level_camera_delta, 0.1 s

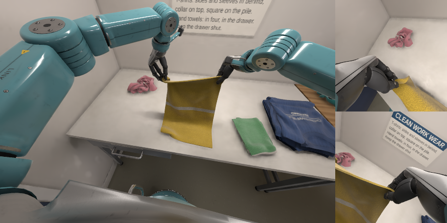R 223 284 419, -18 97 17, 17 -14 98, 0, tips 15 37 125, 21 47 125, 4 48 126. L -22 302 462, 33 93 -18, 82 -38 -44, 0, tips 16 -35 124, 22 -49 125, 5 -48 126. Base. Head 10 50. Camera 1398, 0 77 64, 100 0 0

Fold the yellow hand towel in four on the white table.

R500501500t505538480i496477488m500486492 L500501500500500500500t504463481i496525486m500513492
